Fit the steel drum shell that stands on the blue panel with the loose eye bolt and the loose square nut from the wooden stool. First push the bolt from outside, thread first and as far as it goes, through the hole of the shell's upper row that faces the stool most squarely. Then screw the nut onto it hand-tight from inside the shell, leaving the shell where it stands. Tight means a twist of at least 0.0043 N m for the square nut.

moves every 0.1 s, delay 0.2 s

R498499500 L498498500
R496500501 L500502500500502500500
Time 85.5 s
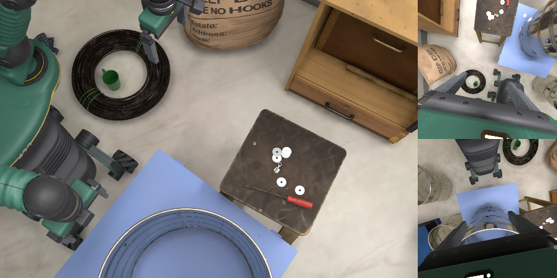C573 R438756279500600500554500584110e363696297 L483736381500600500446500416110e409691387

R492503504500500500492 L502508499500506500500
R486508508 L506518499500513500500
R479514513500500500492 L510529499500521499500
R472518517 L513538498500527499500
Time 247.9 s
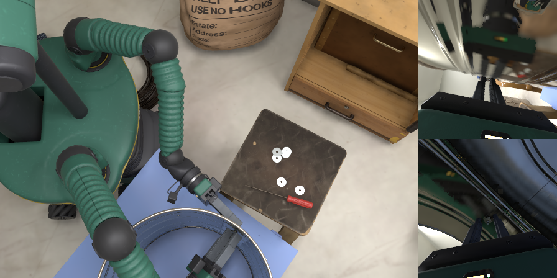C573 R526804274561500579460587530032e456746265 L529804278570500429502600503013e476754387

R499498501465500453500
R499498500465500453500
R499498501465500454500
R499499500465500454500e498502498
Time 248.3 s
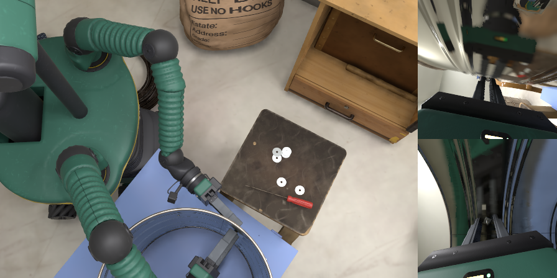C573 R526804274561500579525595481032e454746264 L529804278570500429502600503013e476754387

R499498501465500453500
R499498501465500453500
R498498501465500454500
R498498500465500454500
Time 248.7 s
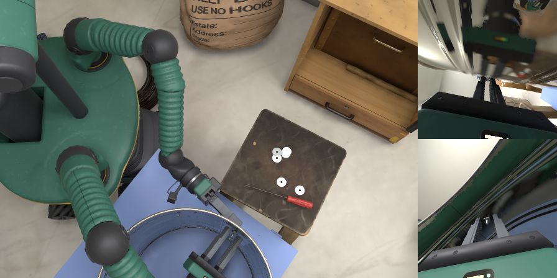C573 R526804274561500579573538444032e452746263 L529804278570500429502600503013e476754387

R499498500465499454500
R499498501465499454500
R499498501465500453500
R499498500465500453500
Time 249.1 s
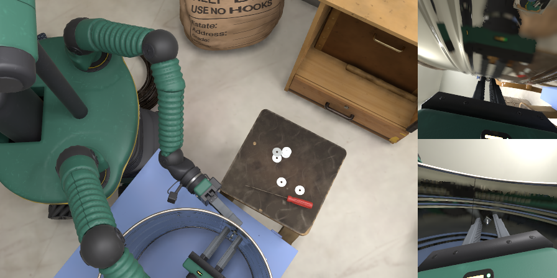C573 R526804274561500579571455445032e450746262 L529804278570500429502600503013e476754387

R499498501465500454500
R499499501465500454500
R499499501465500454500
R499498500465499454500e497503496
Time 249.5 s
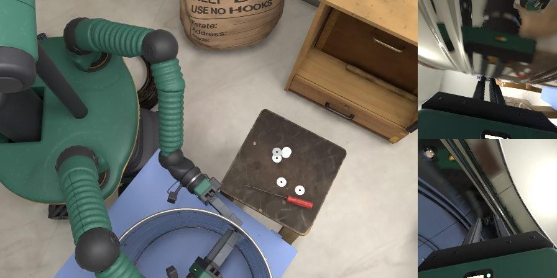C573 R526804274561500579520403485032e447747260 L529804278570500429502600503013e476754387

R499498501465499454500
R499498501467500457500
R499498500479500472500
hold
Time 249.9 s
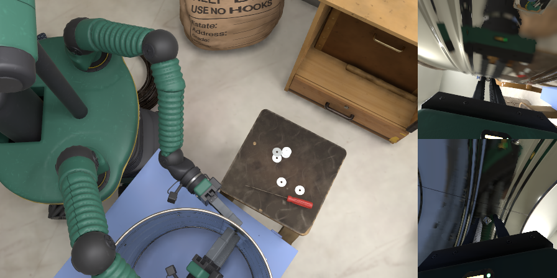C573 R526804274561500580455418534032e445748258 L529804278570500429502600503013e476754387

hold
hold
R499498501500500500497
R499498501500500500496
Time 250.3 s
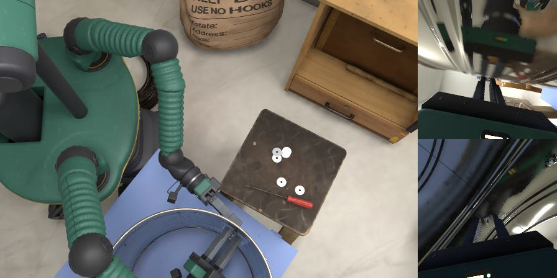C573 R526804274561500580437439548032e443748257 L529804278570500429502600503013e476754387

hold
R499498501500500500497
hold
R499498501500500500497
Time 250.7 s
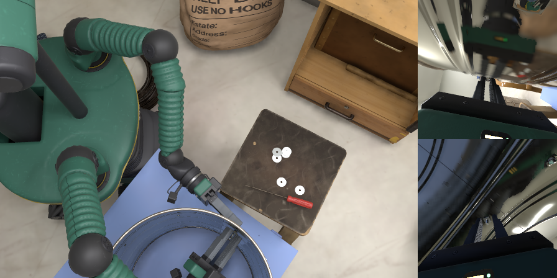C573 R526804274561500580437439548025e443748257 L529804278570500429502600503013e476754387

hold
R499499500500500500497
hold
R499498501500500500497
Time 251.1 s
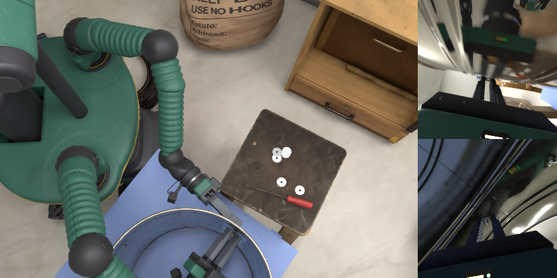C573 R526804274561500580437439548019e443748257 L529804278570500429502600503013e476754387

R499498501
R499498501500500500497
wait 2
R499498501500500499496
R499498501500500499509
R499498501500500500500
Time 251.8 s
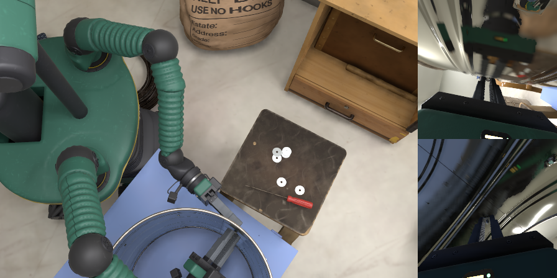C573 R526804274561500580437438548016e443748257 L529804278570500429502600503013e476754387

hold
hold
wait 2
R499498501514500519500
R499498501528500538500
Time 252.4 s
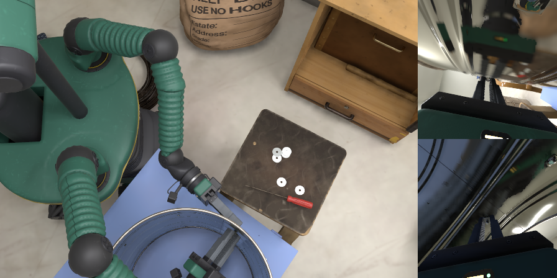C573 R526804274561500580437439548016e443748257 L529804278570500429502600503013e476754387

R499498501534500545500
R499498501535500546500
R499498501535500546500
R499498501535500546500
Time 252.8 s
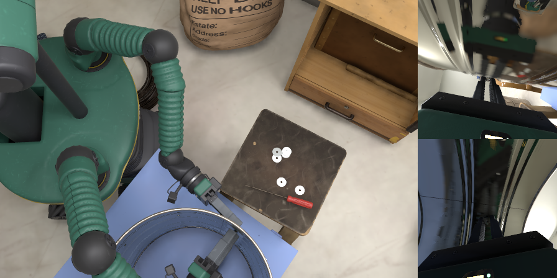C573 R526804274561500579480403515016e445747258 L529804278570500429502600503013e476754387

R499498501535500546500
R499498501535500546500
R499498501535500546500
R499498501535500546500
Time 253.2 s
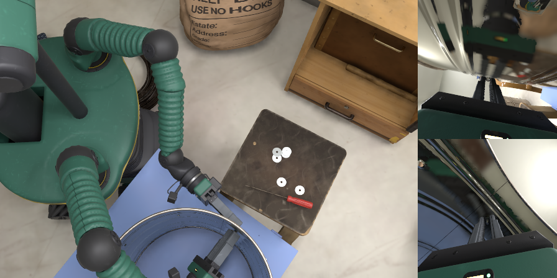C573 R526804274561500579545418465016e448747260 L529804278570500429502600503013e476754387

R499497501535500546500
R499497501534500546500
R499498501535500546500
R499498501535500546500
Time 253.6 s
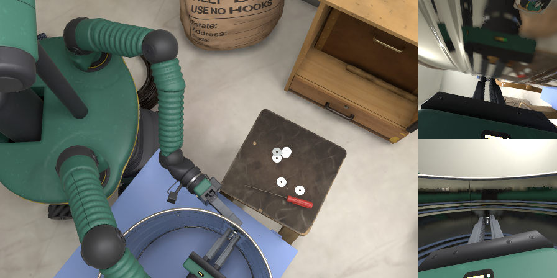C573 R526804274561500579579489440016e450746262 L529804278570500429502600503013e476754387

R499498501535500546500
R499498501534500546500e508500505
R500498501535500546500
R500498501535500547500
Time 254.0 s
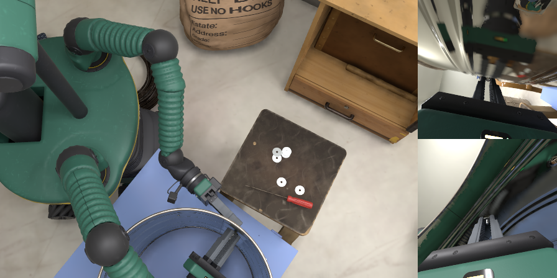C573 R526804274561500579559568456016e452746263 L529804278570500429502600503013e476754387

R500498501535500547500
R499498501534500546500
R499498501534500546500
R499498501532500543500
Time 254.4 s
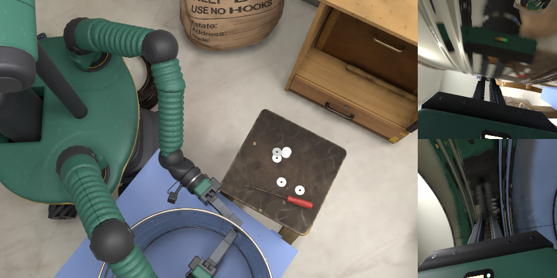C573 R526804274561500579497600502016e455746265 L529804277570500429502600503013e476754387

R499498501521500527500
R499498501508500510500
hold
hold
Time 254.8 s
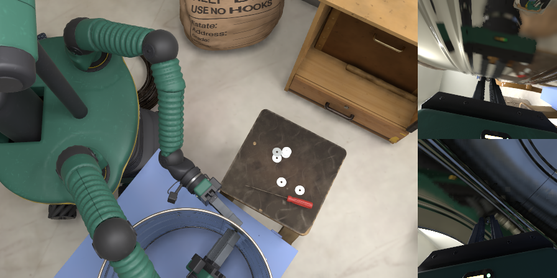C573 R526804274561499579452579537016e456746266 L529804278570500429502600503013e476754387

R499498501499500500514
R499498500
hold
hold
R499498501498500497500
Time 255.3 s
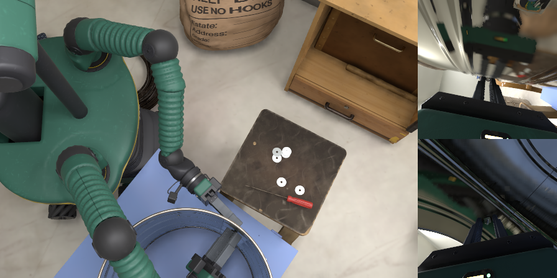C573 R526804274561500579451579537030e456746266 L529804278570500429502600503013e476754387

R499498501486500481500
R499498501473500463500
R499498500466500455500
R499498500465500454500
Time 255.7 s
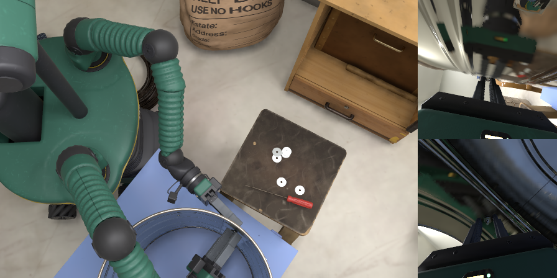C573 R526804274561500579460587530030e456746266 L529804278570500429502600503013e476754387

R499498501465500453500
R499498501465500453500
R499498501465500454500e499502498
R499498500465500454500
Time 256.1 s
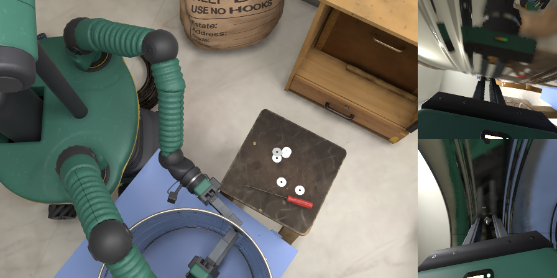C573 R526804274561500579525595481030e454746264 L529804278570500429502600503013e476754387

R499498501465500454500
R499498500465500453500
R499499501465499453500
R499499501465499454500
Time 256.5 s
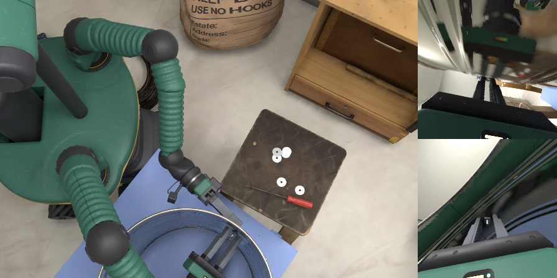C573 R526804274561500579573538444030e452746263 L529804278570500429502600503013e476754387

R499498500465500454500
R499498500466500453500
R499498501466500453500
R499498501465500454500
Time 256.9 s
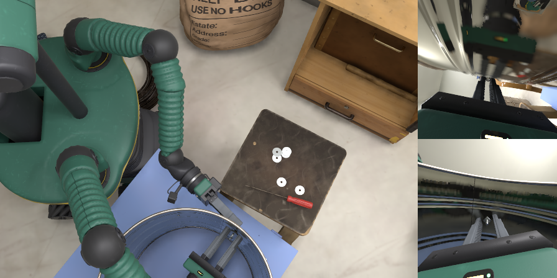C573 R526804274561500579571455446030e450746262 L529804278570500429502600503013e476754387

R499498501465500454500
R499498501465500454500
R499499500465500454500
R498498500465500454500e497502496
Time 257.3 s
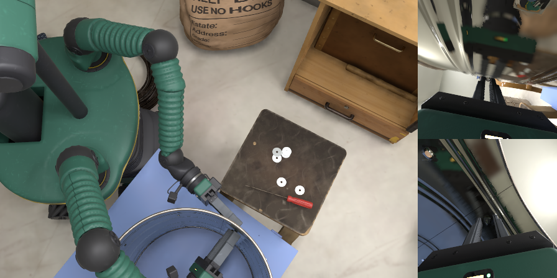C573 R526804274561500579511401491030e446747259 L529804278570500429502600503013e476754387

R499498501465500453500
R499498501467500456500
R499498501479500473500
R499498501492500490500
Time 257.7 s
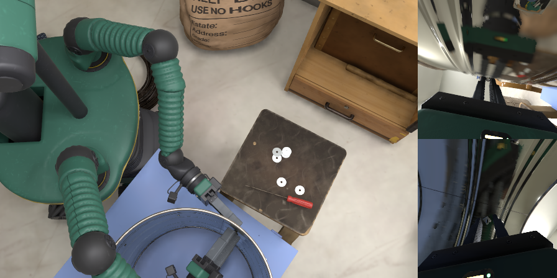C573 R526804274561499579455418534030e445747258 L529804278570500429502600503013e476754387

hold
hold
R499499500500500500497
hold
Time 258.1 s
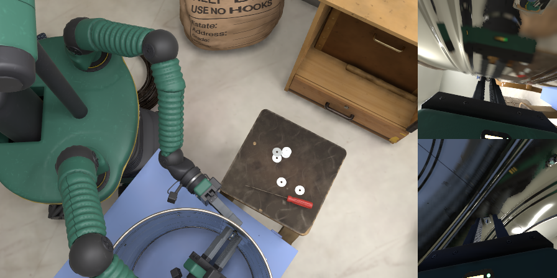C573 R526804274561500579437439548030e444748257 L529804278570500429502600503013e476754387

R499498501500500500497
hold
R499498501500500500497
hold
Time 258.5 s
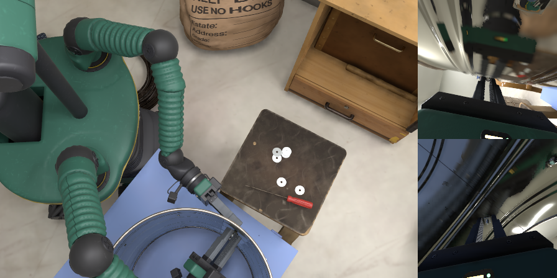C573 R526804274561500579437439548024e444748257 L529804278570500429502600503013e476754387

R499498500500500500497
hold
R499498501500500500497
hold
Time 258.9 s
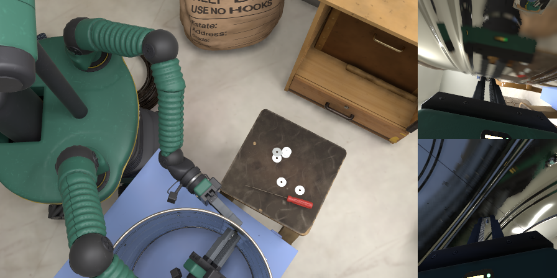C573 R526804274561500579437439548018e444748257 L529804278570500429502600503013e476754387

hold
hold
R499499501513500517500
R499499501526500535500
R499498501531500542500
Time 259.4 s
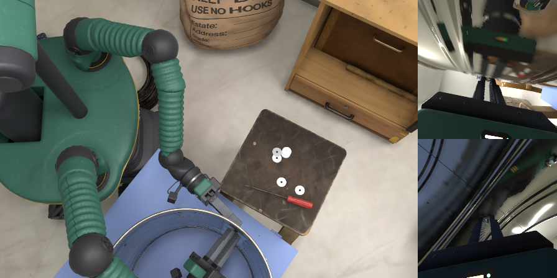C573 R526804274561500579437439548016e444748257 L529804278570500429502600503013e476754387

R499498501532500543500
R499498501532500543500
R499498501532500542500
R499498501532500542500
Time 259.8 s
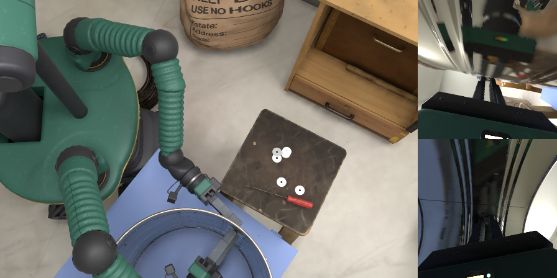C573 R526804274561500579484402513016e446747259 L529804278570500429502600503013e476754387

R499498501530500539500
R499498501519500525500
hold
hold
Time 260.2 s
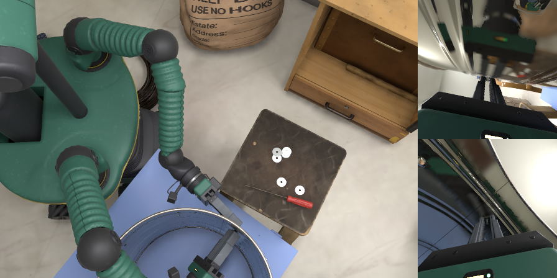C573 R526804274561500579542415468016e448746260 L529804278570500429502600503013e476754387

hold
R499497501509500511500
R499497501518500523500
R499497501521500527500
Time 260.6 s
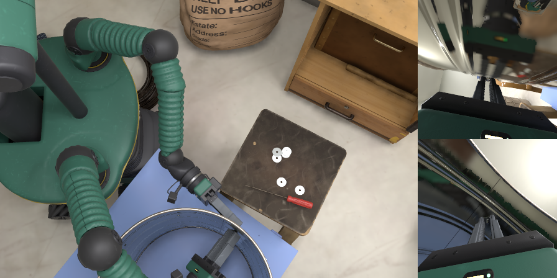C573 R526804274561500579549421463016e449746261 L529804278570500429502600503013e476754387

R499498501521500528500
R499498501521500528500
R499498501520500526500
R499498501513500516500
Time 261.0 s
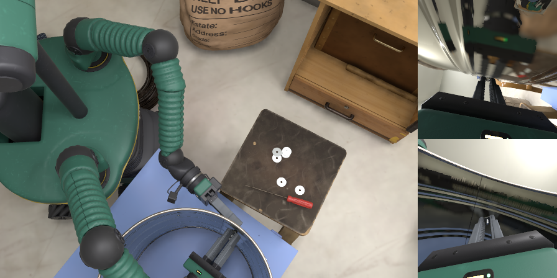C573 R526804274561500579572457445016e450746261 L529804278570500429502600502013e476754387

hold
hold
hold
R499497501509500511500
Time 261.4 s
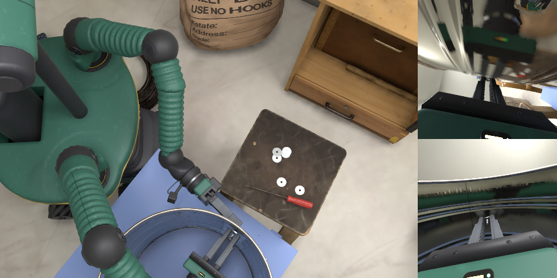C573 R526804274561500579579488440016e451746262 L529804278570500429502600503013e476754387

R499497501518500523500
R500497501521500528500
R500498501521500528496
R499498501521500528500
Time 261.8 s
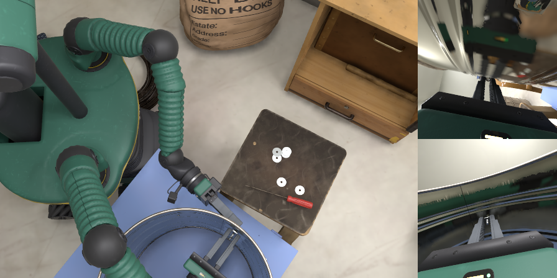C573 R526804274561500579578515440018e451746262 L529804278570501429502600503013e476754387

R499499501520500527500
R499499502513500517500
hold
hold
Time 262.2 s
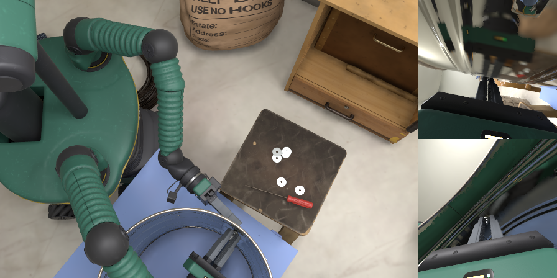C573 R526804274561500579566556449016e452746263 L528804278570501429502600503000e476754387

R498498503500499500500
R498498503500499500496
R498498503500499500509
hold
R499498501500500500500 L499498501500500500500
hold
